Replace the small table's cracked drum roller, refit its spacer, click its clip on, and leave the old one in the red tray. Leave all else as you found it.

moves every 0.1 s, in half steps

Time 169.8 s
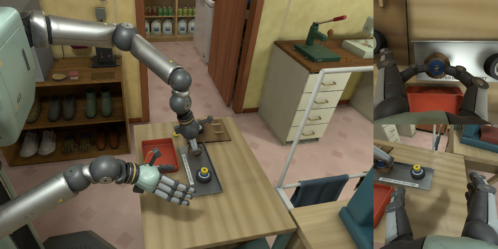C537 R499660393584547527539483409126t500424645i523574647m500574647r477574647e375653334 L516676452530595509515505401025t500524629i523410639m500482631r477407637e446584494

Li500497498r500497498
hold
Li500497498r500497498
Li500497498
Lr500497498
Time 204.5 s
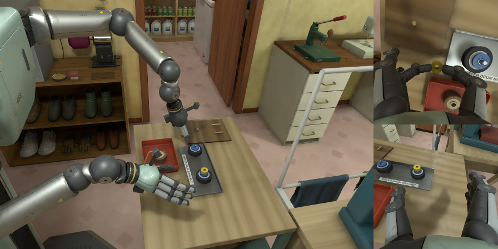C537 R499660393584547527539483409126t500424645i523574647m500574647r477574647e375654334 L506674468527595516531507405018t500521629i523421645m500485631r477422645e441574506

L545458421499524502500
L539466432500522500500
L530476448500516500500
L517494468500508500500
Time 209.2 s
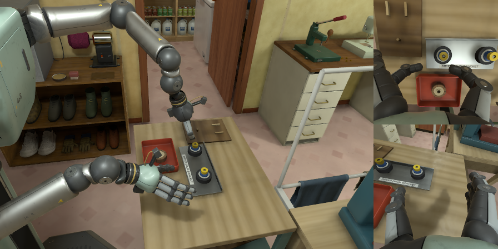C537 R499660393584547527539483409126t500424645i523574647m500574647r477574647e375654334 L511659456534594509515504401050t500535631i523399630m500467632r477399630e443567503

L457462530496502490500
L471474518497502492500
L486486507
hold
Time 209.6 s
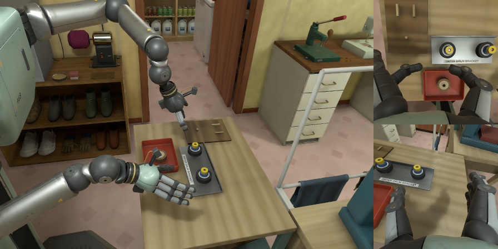C537 R499660393584547527539483409126t500424645i523574647m500574647r477574647e375654334 L504653460541591506513500401050t500535631i523398630m500467632r477397629e436564513

hold
hold
hold
hold
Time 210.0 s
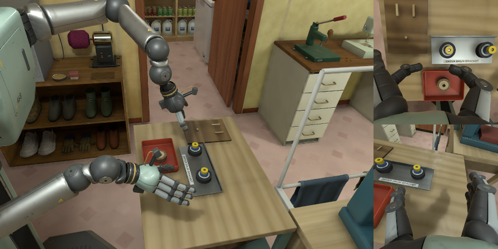C537 R499660393584547527539483409126t500424645i523574647m500574647r477574647e375654334 L505653460540591506513500401050t500535631i523398630m500467632r477397629e436564513

hold
hold
hold
hold
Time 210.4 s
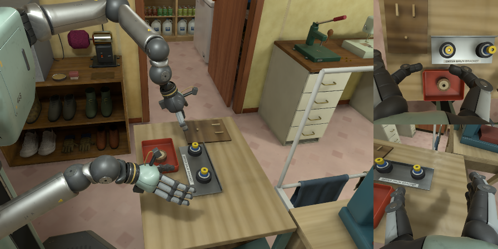C537 R499660393584547527539483409126t500424645i523574647m500574647r477574647e375654334 L505653460540591506513500401050t500535631i523398630m500467632r477397629e436564513

hold
L498498499
done
